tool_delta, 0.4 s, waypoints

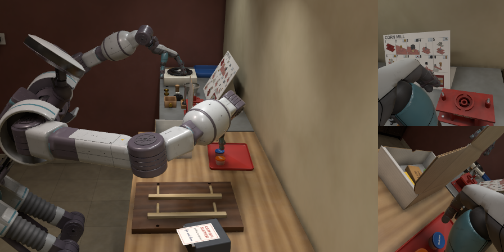R 139 758 1607, 12 98 13, -40 -7 91, 49, tips 21 11 153, 21 105 155, 9 54 92. L -69 620 2139, 21 94 -27, -81 1 -59, 119, tips 22 14 152, 30 -130 154, 6 -130 154. Base. Camera 866, 1 40 92, 100 -3 0

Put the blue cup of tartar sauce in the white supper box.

R461539535504495480499t501500500i500500500m500500500 L500500500500500500500 B500500500
